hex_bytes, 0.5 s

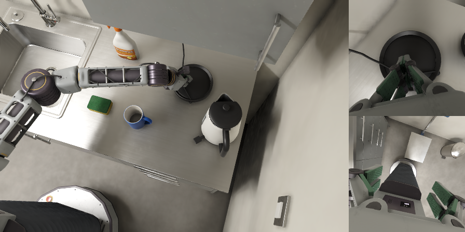R -428 712 -245, 0 100 0, -30 0 -96, 112. L -6 1066 516, 45 84 30, 58 -2 -82, 0. Camera 2035, -5 95 32, 100 5 0

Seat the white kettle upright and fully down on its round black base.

8037FE8048008007FF00292288192875598A908FF9
